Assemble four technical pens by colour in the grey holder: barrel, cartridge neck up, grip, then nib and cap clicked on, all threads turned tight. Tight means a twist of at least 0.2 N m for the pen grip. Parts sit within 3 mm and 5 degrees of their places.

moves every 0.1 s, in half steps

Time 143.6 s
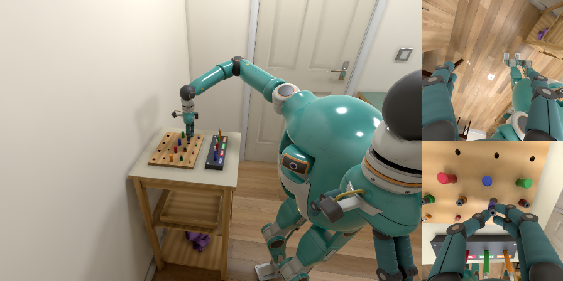C533 R471647488496600505497495600003t500489646i512511647m488507646e532572528 L549579298500600500475500597126t500575645i512426647m488426647e619543283

R536444458498390500500
R544456450500388500500e520478505
R549464446500388500500
R549468444500388500500
R551472444500388498500
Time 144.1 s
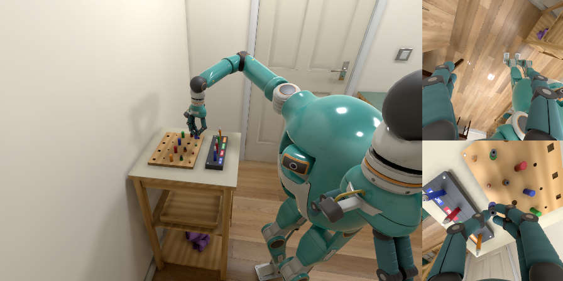C533 R483635475493600499413494549003t500489646i512511647m488507646e537567529 L549579298500600500475500597126t500575645i512426647m488426647e619543283

R551470442500388498500
R549470442500388500500
R549472442500388500500
R551476442500390500500
R549482444500396500500e479494485
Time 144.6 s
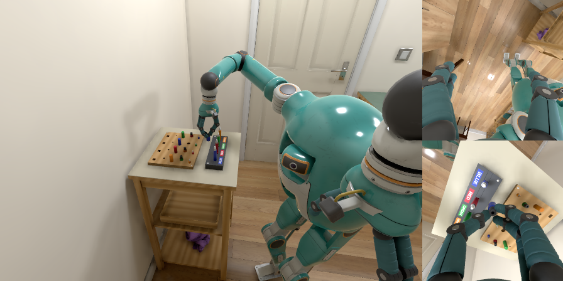C533 R496627459496600494414493450003t500489646i512511647m488507646e535567528 L549579298500600500475500597126t500575645i512426647m488426647e619543283

R534502460500432500500
R519518477500470498500
R508520490500492498500
hold
hold
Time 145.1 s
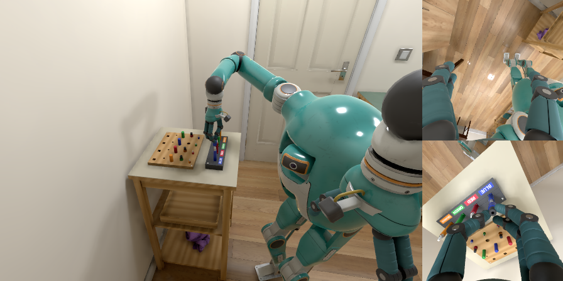C533 R502629453498600494434494425003t500489646i512511647m488507646e531567526 L549579298500600500475500597126t500575645i512426647m488426647e619542283

hold
hold
R500502502
hold
R500500500
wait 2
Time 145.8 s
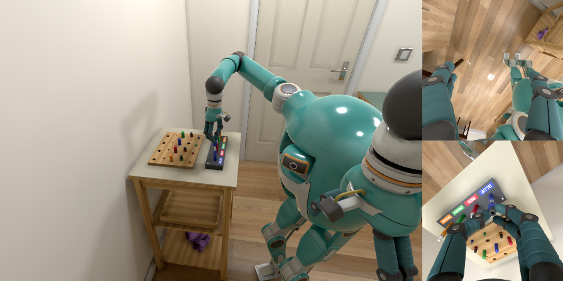C533 R502629453498600494434494425003t500489646i512511647m488507646e532567526 L549579298500600500475500597126t500575645i512426647m488426647e619543283

R500508500
R502516502
R502522502
R500522500
R500522500
